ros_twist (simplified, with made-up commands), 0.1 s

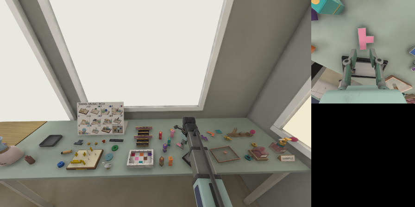R 595 334 52, 0 0 -100, 99 -16 0, 35. Base. Camera 30 220 740, 71 48 -51, 56 -83 0

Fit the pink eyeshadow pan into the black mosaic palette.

twist: {linear: {x: 0.004, y: 0.001, z: -0.001}, angular: {x: 0.00, y: 0.00, z: 0.00}}
gripper: {position: 0.035}
cmd_vel: {linear: {x: 0.000, y: 0.000}, angular: {z: 0.00}}
